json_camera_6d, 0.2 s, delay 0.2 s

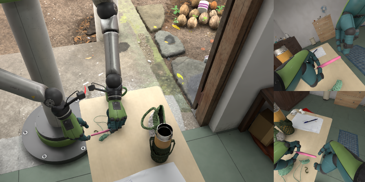R -207 170 1021, 31 29 91, 24 90 -37, 17, tips 15 24 124, 15 70 125, 6 44 74, -10 40 66, -21 39 59. L -114 177 1069, -18 91 37, -35 -41 84, 0, tips 18 -35 106, 19 -55 108, 6 -45 65, -10 -42 58, -22 -41 52. Camera 1002, 4 -67 -74
{"right": {"position": [-0.207, 0.170, 1.021], "rotation": [0.919, -0.335, -0.207, 0.243, 0.896, -0.370], "gripper": 0.017, "thumb": [0.015, 0.024, 0.124], "index": [0.015, 0.070, 0.125], "middle": [0.006, 0.044, 0.074], "ring": [-0.010, 0.040, 0.066], "little": [-0.021, 0.039, 0.059]}, "left": {"position": [-0.114, 0.177, 1.069], "rotation": [-0.922, -0.019, -0.387, -0.345, -0.413, 0.843], "gripper": 0.000, "thumb": [0.018, -0.035, 0.106], "index": [0.019, -0.055, 0.108], "middle": [0.006, -0.045, 0.065], "ring": [-0.010, -0.042, 0.058], "little": [-0.022, -0.041, 0.052]}}

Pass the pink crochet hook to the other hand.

{"right": {"position": [-0.207, 0.169, 1.020], "rotation": [0.919, -0.335, -0.207, 0.244, 0.896, -0.370], "gripper": 0.017, "thumb": [0.015, 0.024, 0.124], "index": [0.015, 0.070, 0.126], "middle": [0.006, 0.044, 0.074], "ring": [-0.010, 0.040, 0.066], "little": [-0.021, 0.039, 0.059]}, "left": {"position": [-0.118, 0.174, 1.066], "rotation": [-0.942, -0.078, -0.326, -0.272, -0.389, 0.880], "gripper": 0.000, "thumb": [0.018, -0.037, 0.105], "index": [0.019, -0.052, 0.107], "middle": [0.006, -0.045, 0.067], "ring": [-0.010, -0.042, 0.058], "little": [-0.021, -0.040, 0.053]}}
